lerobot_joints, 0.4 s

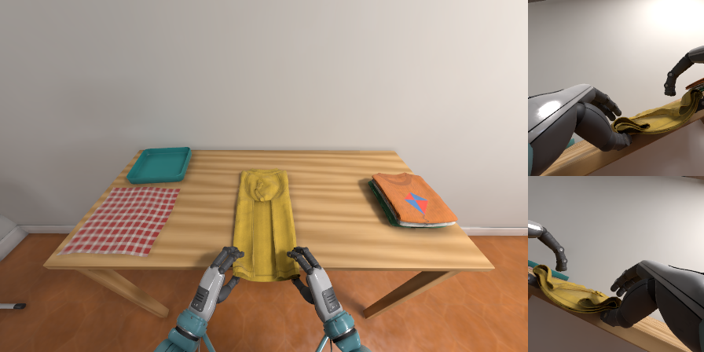R joints 10 43 -70 116 -97 -52 131, 375 -75 24, 72 49 -49, 57 -1 82, 39, tips 15 20 124, 21 74 125, 4 74 126. L joints -25 10 -20 116 -11 16 24, 375 67 25, 71 -51 -49, -57 0 -82, 38, tips 15 -20 125, 21 -73 125, 4 -73 125. Torso joints 251. Base. Head 0 43. Camera 174 0 530, 73 0 -68, 0 -100 0
{"right_j1.pos": 9.6, "right_j2.pos": 43.3, "right_j3.pos": -69.6, "right_j4.pos": 115.7, "right_j5.pos": -96.6, "right_j6.pos": -52.2, "right_j7.pos": 131.3, "right_grip.pos": 40, "right_thumb_x.pos": 15.0, "right_thumb_y.pos": 20.4, "right_thumb_z.pos": 124.3, "right_index_x.pos": 21.0, "right_index_y.pos": 73.8, "right_index_z.pos": 125.5, "right_middle_x.pos": 4.2, "right_middle_y.pos": 74.1, "right_middle_z.pos": 125.6, "left_j1.pos": -24.5, "left_j2.pos": 9.6, "left_j3.pos": -19.5, "left_j4.pos": 115.7, "left_j5.pos": -11.0, "left_j6.pos": 15.9, "left_j7.pos": 24.1, "left_grip.pos": 39, "left_thumb_x.pos": 15.2, "left_thumb_y.pos": -20.3, "left_thumb_z.pos": 124.6, "left_index_x.pos": 20.9, "left_index_y.pos": -72.6, "left_index_z.pos": 125.5, "left_middle_x.pos": 4.1, "left_middle_y.pos": -73.5, "left_middle_z.pos": 125.2, "t1.pos": 251.0, "forward.pos": 0.0, "left.pos": 0.0, "turn_left.pos": 0.0, "pan.pos": 0.1, "tilt.pos": 43.1}

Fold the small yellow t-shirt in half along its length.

{"right_j1.pos": 9.4, "right_j2.pos": 43.2, "right_j3.pos": -69.8, "right_j4.pos": 115.4, "right_j5.pos": -97.2, "right_j6.pos": -52.5, "right_j7.pos": 131.7, "right_grip.pos": 42, "right_thumb_x.pos": 14.8, "right_thumb_y.pos": 19.2, "right_thumb_z.pos": 124.5, "right_index_x.pos": 21.0, "right_index_y.pos": 74.7, "right_index_z.pos": 125.6, "right_middle_x.pos": 4.2, "right_middle_y.pos": 74.6, "right_middle_z.pos": 125.7, "left_j1.pos": -24.8, "left_j2.pos": 9.5, "left_j3.pos": -19.4, "left_j4.pos": 115.1, "left_j5.pos": -11.0, "left_j6.pos": 16.7, "left_j7.pos": 23.9, "left_grip.pos": 42, "left_thumb_x.pos": 15.3, "left_thumb_y.pos": -19.1, "left_thumb_z.pos": 124.8, "left_index_x.pos": 20.9, "left_index_y.pos": -74.2, "left_index_z.pos": 125.5, "left_middle_x.pos": 4.1, "left_middle_y.pos": -73.9, "left_middle_z.pos": 125.3, "t1.pos": 251.0, "forward.pos": 0.1, "left.pos": 0.0, "turn_left.pos": 0.0, "pan.pos": 0.1, "tilt.pos": 43.1}
